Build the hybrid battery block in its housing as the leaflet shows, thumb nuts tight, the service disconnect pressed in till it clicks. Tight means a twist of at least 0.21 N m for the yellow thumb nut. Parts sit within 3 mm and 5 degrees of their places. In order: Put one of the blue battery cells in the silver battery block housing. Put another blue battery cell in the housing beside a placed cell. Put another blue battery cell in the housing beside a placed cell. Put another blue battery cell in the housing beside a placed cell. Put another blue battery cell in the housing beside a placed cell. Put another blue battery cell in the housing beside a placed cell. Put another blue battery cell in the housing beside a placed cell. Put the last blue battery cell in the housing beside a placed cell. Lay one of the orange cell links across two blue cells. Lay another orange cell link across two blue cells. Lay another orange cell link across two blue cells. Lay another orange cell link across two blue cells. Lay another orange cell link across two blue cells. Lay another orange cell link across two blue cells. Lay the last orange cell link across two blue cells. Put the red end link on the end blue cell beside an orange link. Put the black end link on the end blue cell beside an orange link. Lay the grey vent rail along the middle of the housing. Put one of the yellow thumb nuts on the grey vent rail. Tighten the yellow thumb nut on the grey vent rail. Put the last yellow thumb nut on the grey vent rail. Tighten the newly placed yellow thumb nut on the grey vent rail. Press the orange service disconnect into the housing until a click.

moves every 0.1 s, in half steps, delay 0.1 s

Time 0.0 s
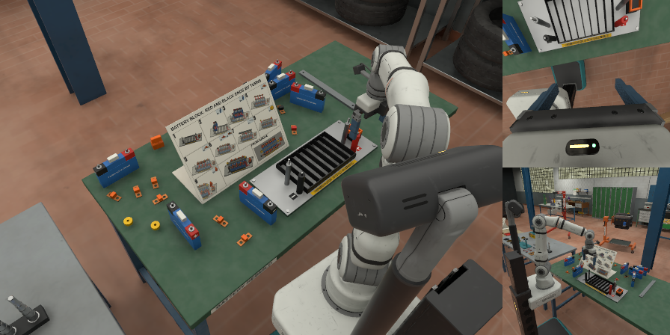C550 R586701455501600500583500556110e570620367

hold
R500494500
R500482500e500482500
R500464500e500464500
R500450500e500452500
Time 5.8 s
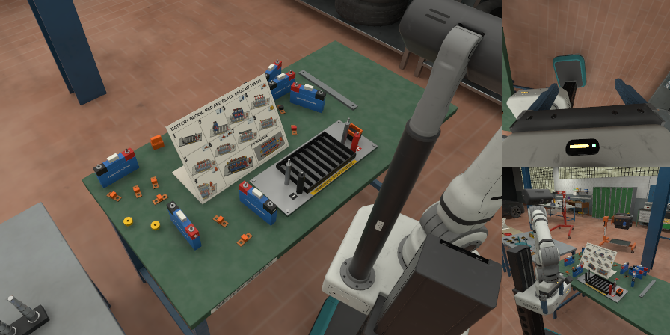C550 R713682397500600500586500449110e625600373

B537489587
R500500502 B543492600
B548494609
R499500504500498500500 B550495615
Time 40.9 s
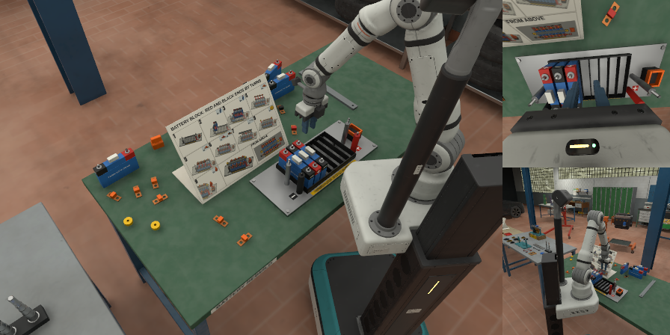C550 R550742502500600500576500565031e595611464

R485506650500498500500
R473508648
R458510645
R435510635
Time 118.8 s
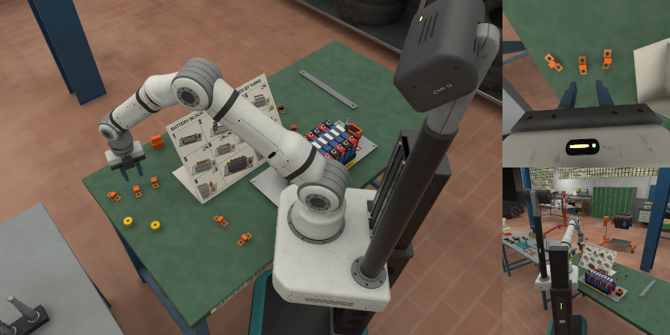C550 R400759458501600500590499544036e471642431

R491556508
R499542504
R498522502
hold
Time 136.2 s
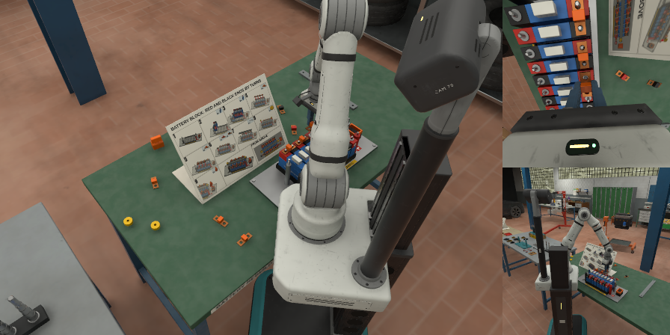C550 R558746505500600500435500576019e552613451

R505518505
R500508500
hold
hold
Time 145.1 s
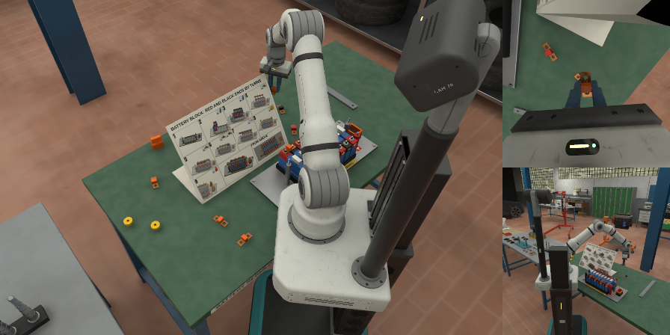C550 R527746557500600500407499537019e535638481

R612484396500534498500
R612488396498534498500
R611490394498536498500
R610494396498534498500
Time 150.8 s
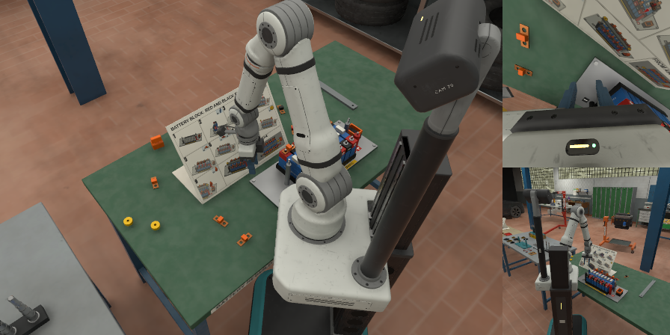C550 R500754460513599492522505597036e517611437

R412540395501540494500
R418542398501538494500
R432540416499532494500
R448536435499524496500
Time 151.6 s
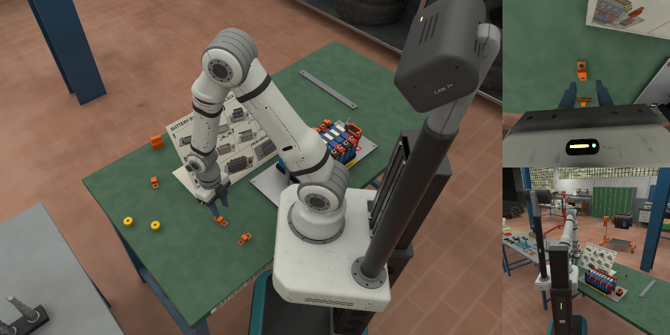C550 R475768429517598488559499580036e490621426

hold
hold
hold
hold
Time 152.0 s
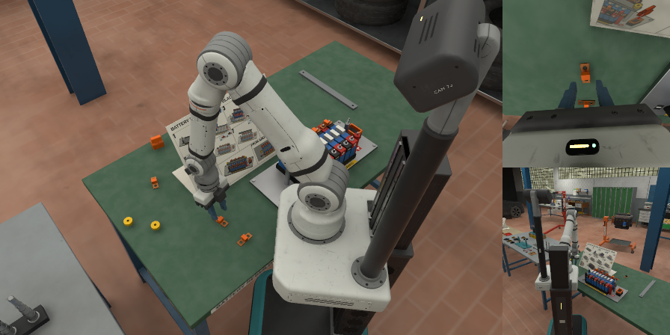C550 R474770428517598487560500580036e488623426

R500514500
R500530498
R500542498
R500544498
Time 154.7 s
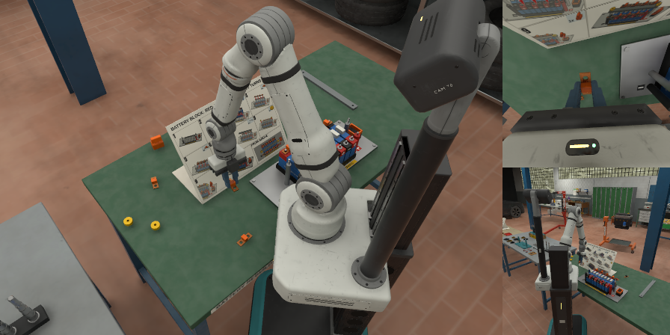C550 R486753450509599487586499551019e509612432

R583460587504562501500
R587464578502562502500
R596466564502562502500
R602468551500564502500
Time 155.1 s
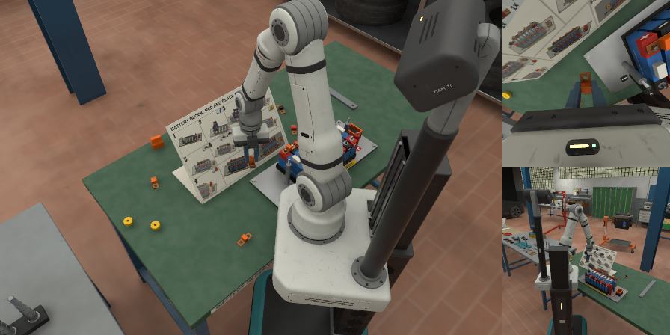C550 R503745466501599486599501511019e526607434

R609470535498564502500
R615470522498562500500
R622470508496562501500
R626472499494562501500
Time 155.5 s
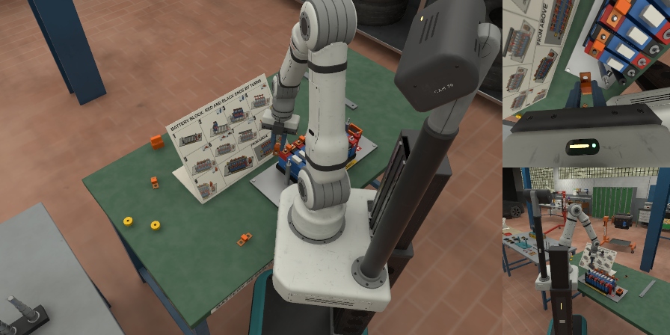C550 R525739473493599487594502467019e540604430

R629484491494560501500
R621500484494556499500
R598526482494546499500
R573548487494534499500
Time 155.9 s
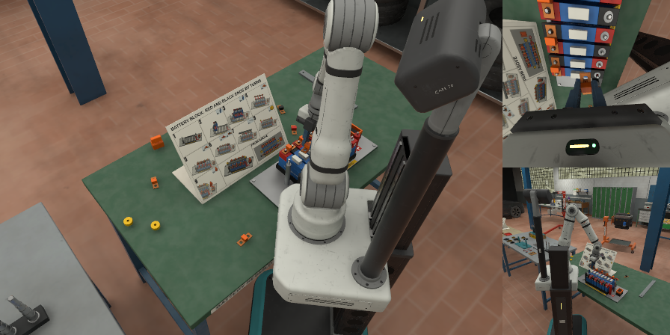C550 R550736471485598487574502432019e550602425

R542558494496518499500
R520552498498508498500
R504536497
R500522498
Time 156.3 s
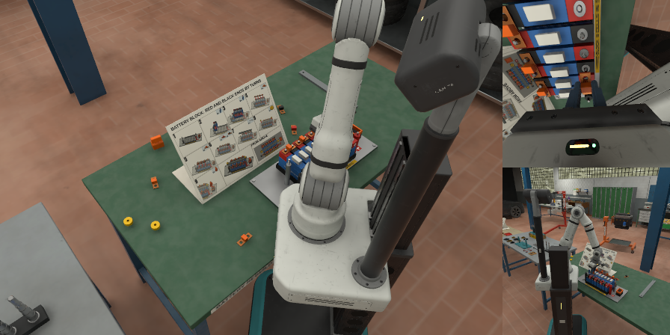C550 R558747469484598486565500424019e556606436

R500510500
hold
hold
hold
R500502502
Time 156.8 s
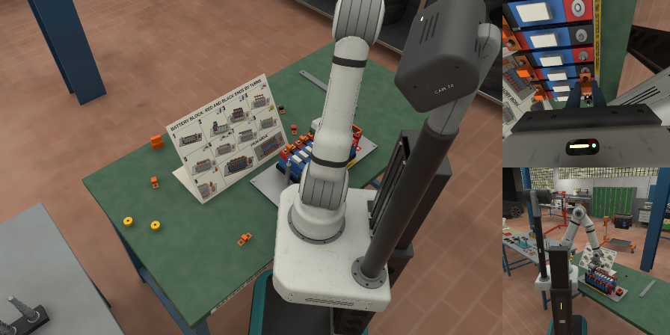C550 R558749469484598487565500424019e557607439

R502506502500502500500
R502508502
R502510502498502500500
R500510500
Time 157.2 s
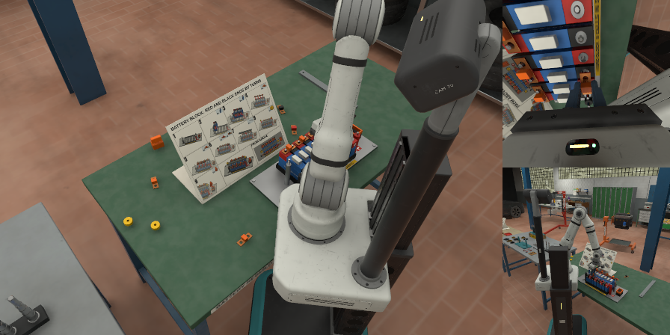C550 R558750470484598487565500424019e557608440

R500512500
R500512500
R500512500
R500512500
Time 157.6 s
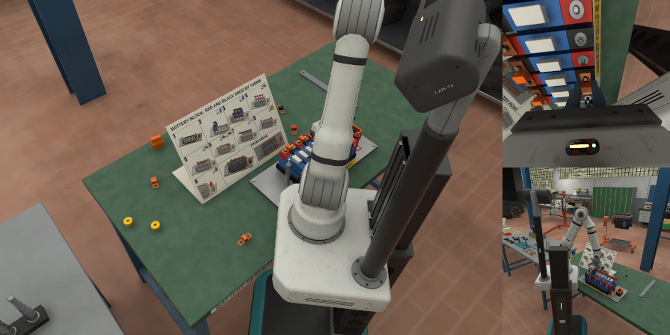C550 R558753470484598486564500423019e558609444

hold
R500500500
hold
hold
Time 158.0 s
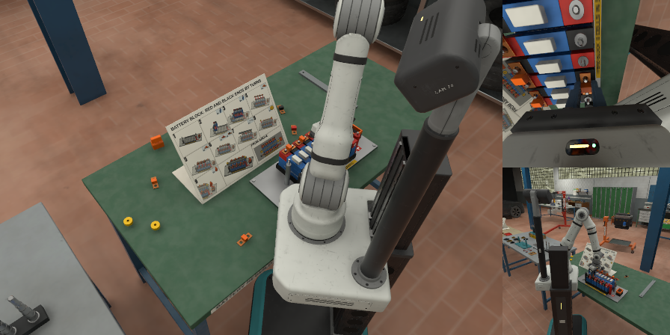C550 R558753470484598486564500423019e559610444

hold
hold
hold
R500500500500500500515
R500500500500500500509
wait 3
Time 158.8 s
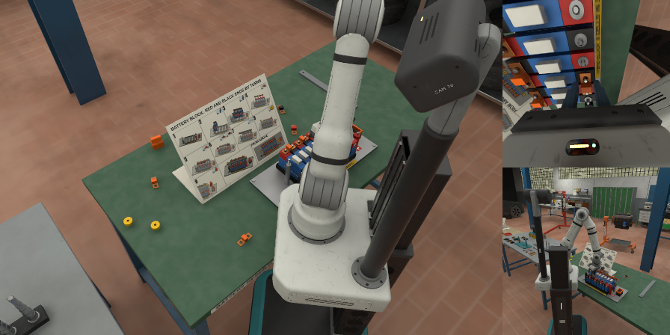C550 R558753470484598486564500423028e558610444

hold
R498484500
R498466500
R493440504502498500500
R480422510502496500500
R446416527504486501500
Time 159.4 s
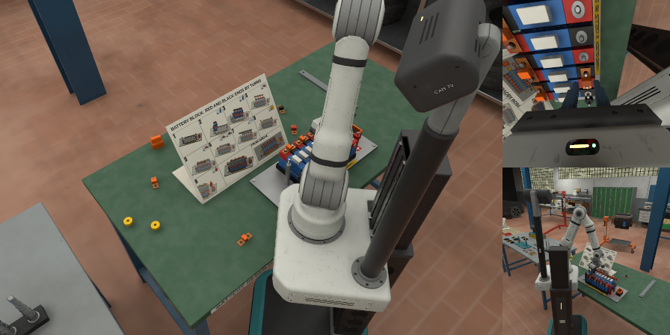C550 R558747470484598486564500424028e556607437

R412422540506478501508
R385432546506470501500
R371442538508468500500
R362450522508466500500
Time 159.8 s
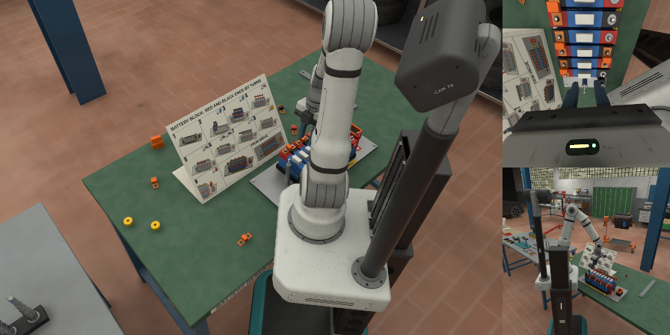C550 R543731477486598488574502433033e548602424

R356456506508466500500
R352462495506466501500
R353466489507466503500
R353468487507464503500
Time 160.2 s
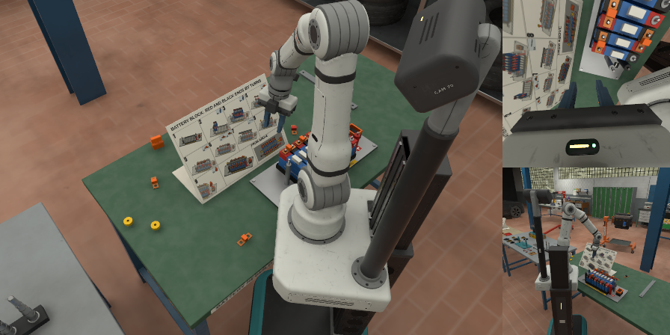C550 R515722479490599491588504452036e542601419

R353468487506464501500
R351470487506464499500
R349472487506466499500
R348472486506464501500
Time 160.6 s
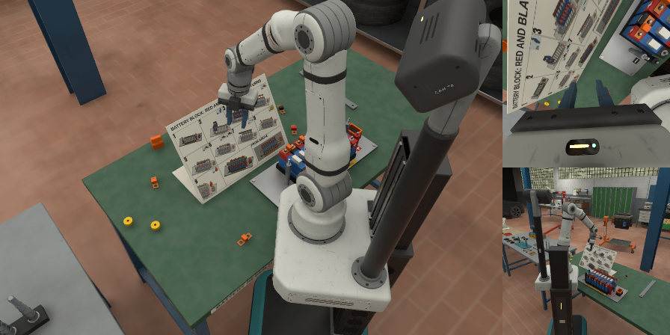C550 R482714476494600494597505478036e532603421

R348472486506464501500
R349472487506464499500
R349474487504464497500
R349476487504464497500
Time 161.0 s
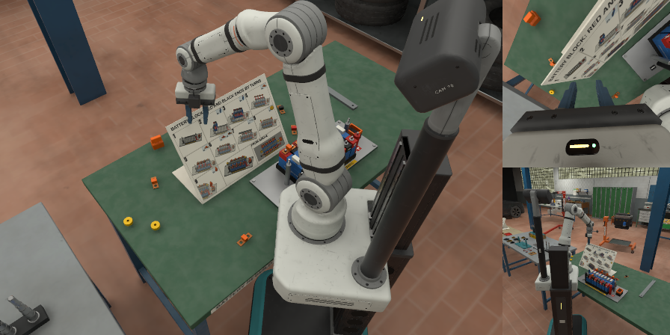C550 R456709473496600497600504499036e521606424

R353482487504466499500
R363508487504468499500
R379542487504470499500
R408586490502478498500
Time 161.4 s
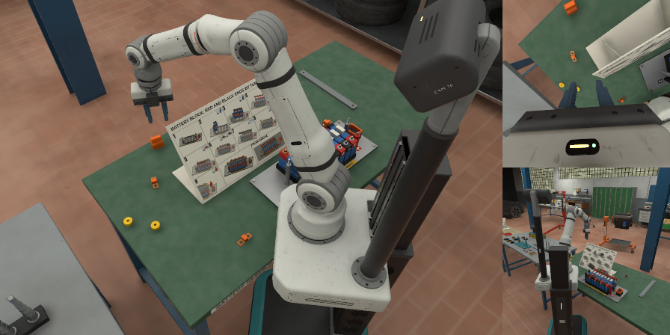C550 R427705471499600499597501523036e503614428

R438612494502484500500
R469614498
R487598498
R498586500
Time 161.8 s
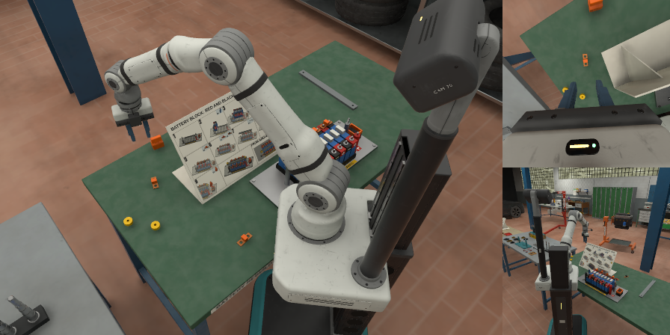C550 R412724470500600500594500535036e487625432

R500582500
R500580500
R502578500
R502578500
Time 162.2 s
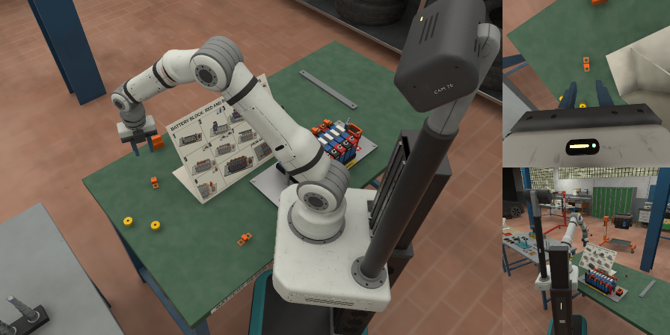C550 R412741470500600500594500535036e482631435

R502578502
R500578500
R500574500
R500564500
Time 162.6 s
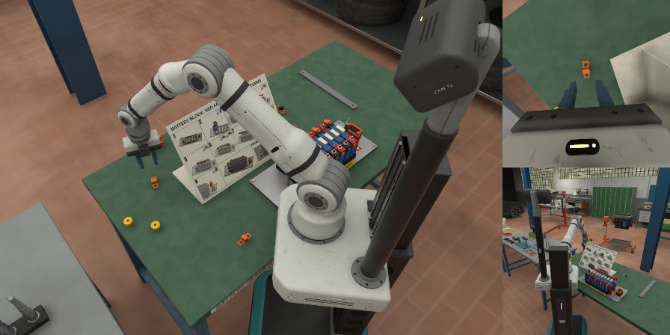C550 R412757470500600500594500535036e476639438

R500552500
R500534500
R500520500
R500508500
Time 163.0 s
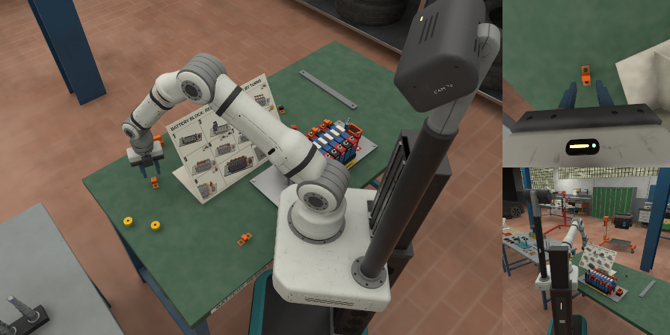C550 R412769470500600500594500535036e472645440

R502504500
hold
hold
hold
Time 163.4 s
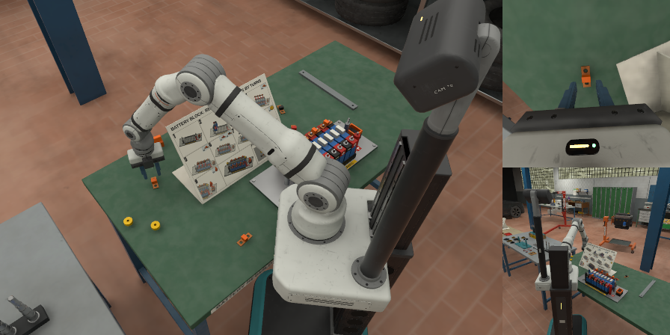C550 R412770469500600500594500535036e472646440

R500514500
R500528500
R500542502
R498542502
R502534500
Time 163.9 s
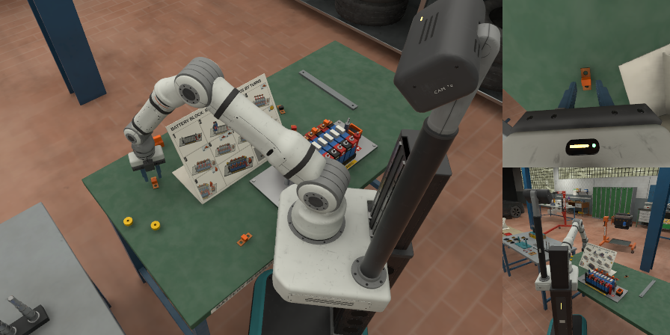C550 R412776470500600500594500535036e469650441

R500520500
hold
R500502500
hold
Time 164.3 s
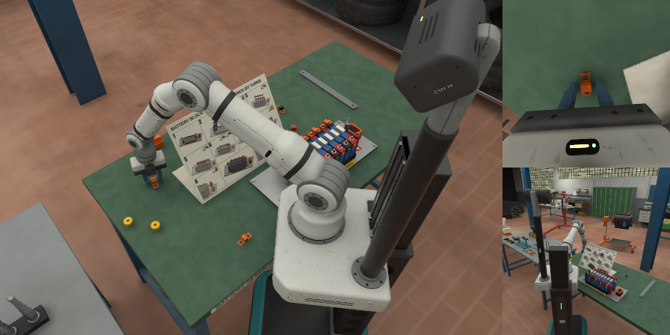C550 R412780470500600500594500535036e468652442

R502500500500500500474
hold
R500500500
hold
hold
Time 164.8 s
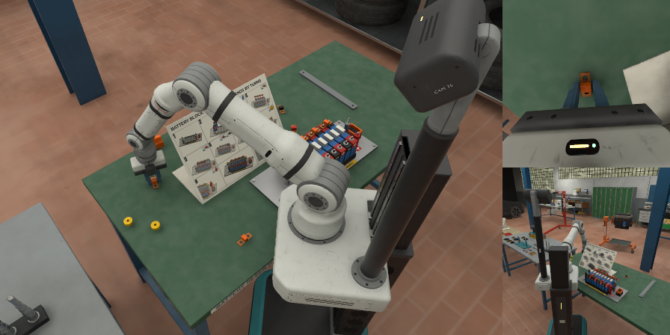C550 R412780470500600500594500535021e468652442

hold
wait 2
R500486500
R500466500
R500432500
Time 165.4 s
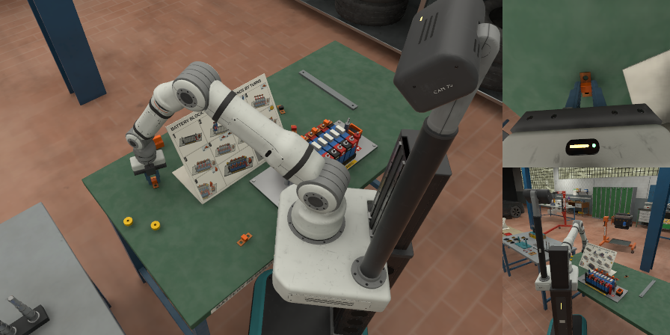C550 R412778470500600500594500535019e468652442

R502402500
R500374500
R500358500500500498500
R500350500
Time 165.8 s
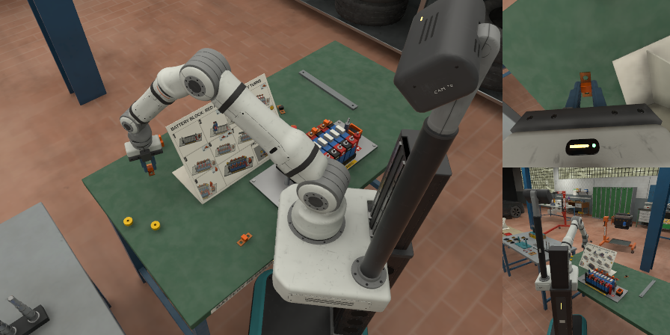C550 R412757470499600500594501535019e475641439

R500350500
R504350501
R513354502500502500500
R538364507500508500500
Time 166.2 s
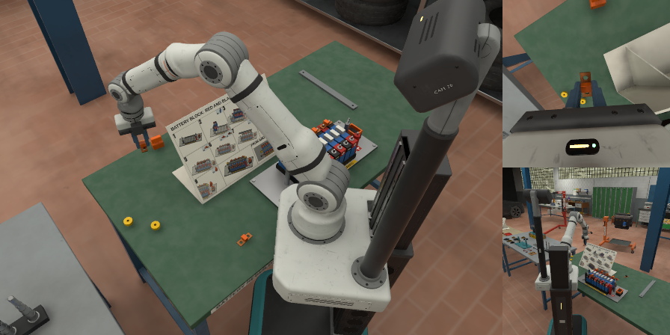C550 R413727470500600500594500534019e485627433

R569384509500516500500
R605420514500524498500
R630456517500528498500
R644486518498532498500
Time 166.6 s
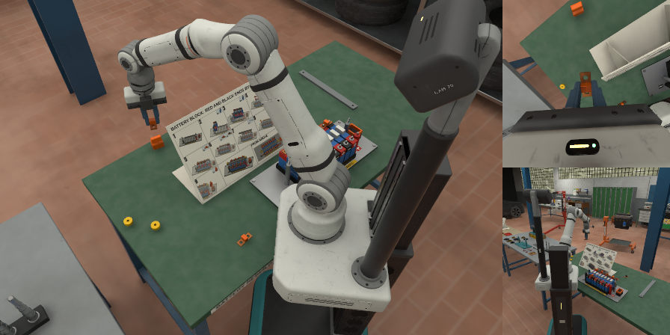C550 R428707472500600500597500523019e501615429

R649500519500532500500
R651508519500534500500
R651510519500532498500
R649510521500534498500
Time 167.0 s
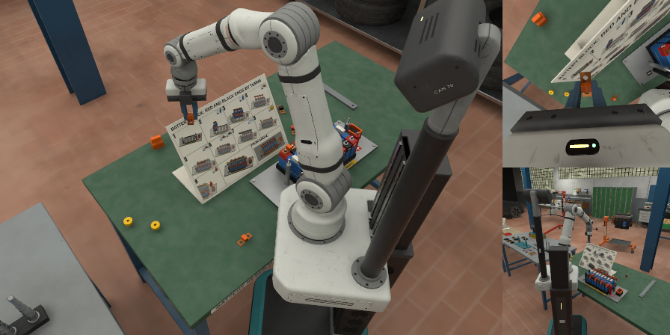C550 R458706475499600500600501500019e520606424

R649508521500534498500
R651508519502534498500
R651508519502532498500
R649512521502532498500
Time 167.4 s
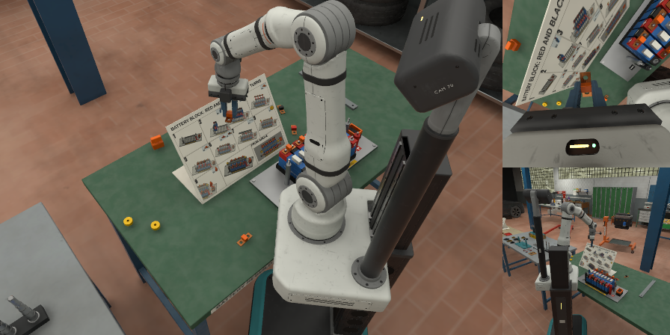C550 R488708479499600500597501477019e535602417

R649514521500532498500
R649518521500534498500
R649522519500534498500
R648528515502532498500
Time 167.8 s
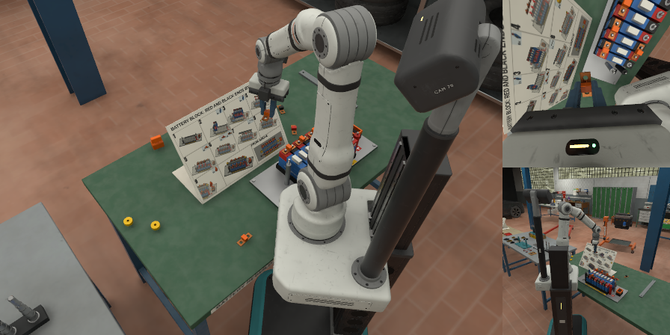C550 R518711483499600500590501456019e544600411

R647534509502532498500
R643544500501532496500
R639556493499530496500
R627572485500528498500
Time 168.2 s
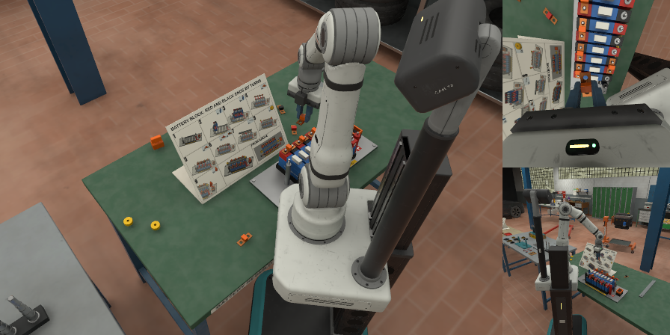C550 R546718484499600500578501437019e547600412

R615586481500526498500
R588598480500520498500
R560602486500514498500
R533588493
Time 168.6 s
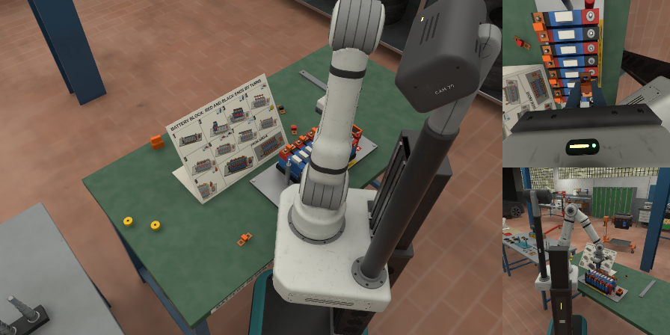C550 R567736481499600500567501426019e552602424

R516566497
R504540499502500498500
R500522500
R500510500
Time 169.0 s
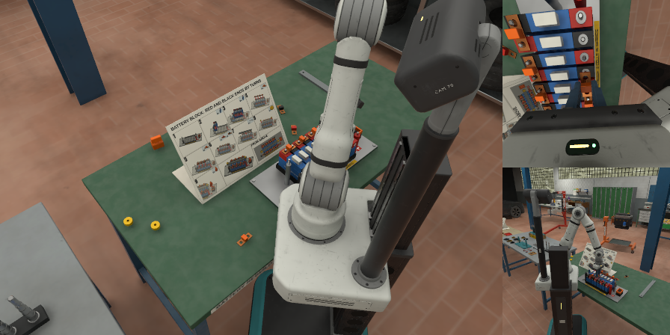C550 R570748480500600500565500424019e558607438

hold
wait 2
R500502500
R500506500498502500500
R500510500498504500500
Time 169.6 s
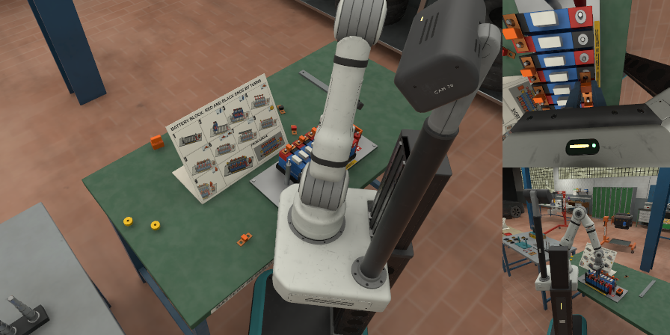C550 R570749480500600500565500424019e558608440

R500512500
R500512500
R500512500
R500512500
